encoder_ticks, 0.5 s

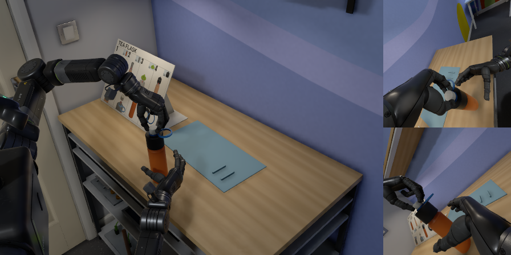R joints 35 2 -58 93 -153 12 -94, 423 248 119, -16 99 2, 98 15 13, 96, tips 15 -9 124, 21 106 124, 4 104 125, -13 104 122, -29 105 102. L joints 140 75 -117 118 97 -65 17, 427 298 220, -1 1 -100, -90 44 1, 19, tips 15 -26 124, 24 -59 125, 6 -60 125, -10 -40 59, -21 -40 53. Torso joints 264. Base. Camera 277 -698 900, 22 79 -57, 95 -31 -6
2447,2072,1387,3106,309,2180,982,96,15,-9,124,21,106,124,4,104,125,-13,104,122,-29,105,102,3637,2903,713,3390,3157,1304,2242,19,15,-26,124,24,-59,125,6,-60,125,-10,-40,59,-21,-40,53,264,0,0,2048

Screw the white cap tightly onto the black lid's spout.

2385,2128,1453,3273,353,2284,929,96,15,-9,124,21,106,124,4,103,125,-13,104,122,-29,105,102,3557,2875,755,3241,3445,1268,1685,3,16,-50,117,21,-48,121,5,-49,120,-11,-42,56,-21,-41,51,264,0,0,2048
